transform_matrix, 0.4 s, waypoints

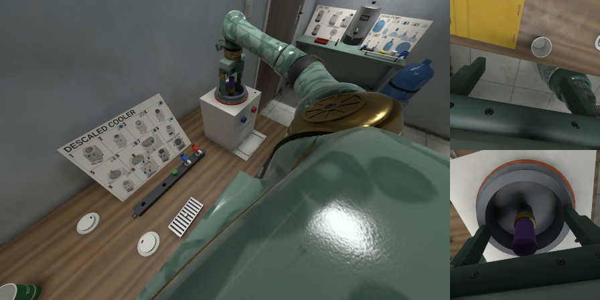R 447 -573 303, 1 0 -100, -1 -100 0, 109. L 301 415 347, 1 0 -100, 0 -100 0, 110. Base. Camera 89 -57 671, 36 -47 -80, -79 -61 0
right matrix: 1.000 -0.013 0.014 0.447 -0.013 -1.000 0.000 -0.573 0.014 0.000 -1.000 0.303; gripper: 0.109
left matrix: 1.000 -0.001 0.009 0.301 -0.001 -1.000 -0.003 0.415 0.009 0.003 -1.000 0.347; gripper: 0.110
base: 0.000 0.000 0.000

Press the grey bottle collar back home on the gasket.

right matrix: 1.000 -0.013 0.009 0.446 -0.013 -1.000 -0.003 -0.572 0.009 0.003 -1.000 0.342; gripper: 0.110
left matrix: 1.000 -0.001 0.008 0.301 -0.001 -1.000 -0.002 0.415 0.008 0.002 -1.000 0.347
